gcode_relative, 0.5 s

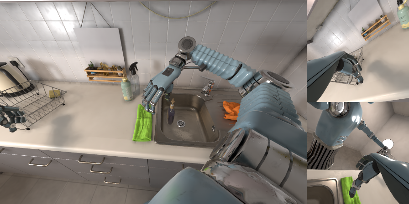R 332 -289 191, 0 0 -100, -9 100 0, 90, tips 16 36 127, 25 142 127, 6 142 127, -12 143 123, -27 146 106. L 677 213 132, 7 -4 -100, -88 47 -8, 26, tips 17 -68 126, 25 -110 128, 7 -110 127, -11 -110 123, -28 -114 106. Camera 104 -55 482, 58 -49 -65, -65 -76 0

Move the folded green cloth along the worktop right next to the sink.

M2
